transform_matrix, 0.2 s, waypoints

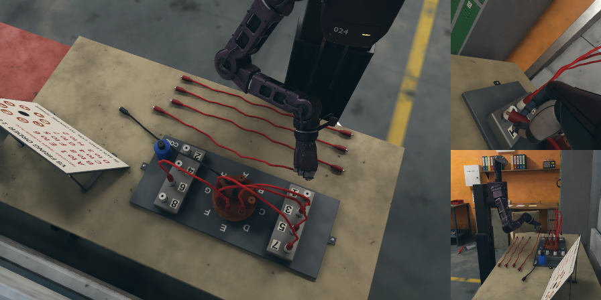R 408 -26 113, 22 6 -97, 95 22 23, 5, tips 15 25 104, 13 48 105, 5 37 53, -8 34 47, -18 34 43. Base. Camera 854 -160 1178, -40 -10 -91, -22 98 -1
matrix: -0.225 0.949 0.221 0.408 0.974 0.217 0.058 -0.026 0.007 0.228 -0.974 0.113; gripper: 0.005; thumb: 0.015 0.025 0.104; index: 0.013 0.048 0.105; middle: 0.005 0.037 0.053; ring: -0.008 0.034 0.047; little: -0.018 0.034 0.043
base: 0.000 0.000 0.000

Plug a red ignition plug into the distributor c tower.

matrix: -0.368 0.858 0.359 0.446 0.828 0.478 -0.293 -0.072 -0.423 0.190 -0.886 0.134; gripper: 0.000; thumb: 0.016 0.051 0.093; index: 0.018 0.026 0.094; ring: -0.009 0.035 0.047; little: -0.018 0.035 0.043
